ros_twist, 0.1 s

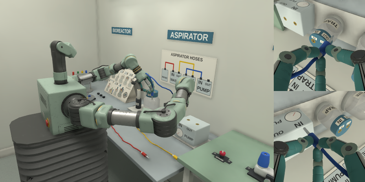R 594 -266 225, 40 52 -76, 47 59 65, 11, tips 0 -21 147, 9 2 146, -11 3 146. L 592 -26 262, 41 -46 -79, -52 59 -62, 11, tips 0 21 147, 10 -2 144, -10 -3 144. Base. Camera -219 -1017 679, 54 78 -31, 82 -57 2

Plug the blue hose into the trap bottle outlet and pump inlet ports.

right_twist: {linear: {x: 0.187, y: 0.015, z: -0.040}, angular: {x: 0.02, y: 0.00, z: -0.20}}
right_gripper: {position: 0.000}
right_thumb: {thumb_x: 0.000, thumb_y: 0.000, thumb_z: 0.000}
right_index: {index_x: 0.000, index_y: 0.000, index_z: 0.000}
right_middle: {middle_x: 0.000, middle_y: 0.000, middle_z: 0.000}
left_twist: {linear: {x: 0.175, y: -0.056, z: -0.028}, angular: {x: -0.06, y: -0.07, z: 0.10}}
left_gripper: {position: 0.000}
left_thumb: {thumb_x: 0.000, thumb_y: 0.000, thumb_z: 0.000}
left_index: {index_x: 0.000, index_y: 0.000, index_z: 0.000}
left_middle: {middle_x: 0.000, middle_y: 0.000, middle_z: 0.000}
cmd_vel: {linear: {x: 0.000, y: 0.000}, angular: {z: 0.00}}
